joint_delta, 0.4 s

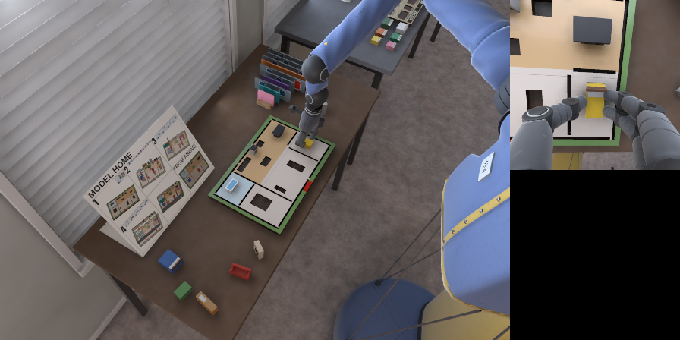R joints 93 62 -123 118 -63 -17 -111, 588 -427 48, 5 -6 -100, -28 -96 5, 26, tips 0 -24 176, 15 24 178, -15 24 177. Torso joints 808. Base. Camera 526 592 1285, 14 -55 -82, -97 -26 1

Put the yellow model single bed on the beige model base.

R496486504470488552488485t500526488i500479493m500480493
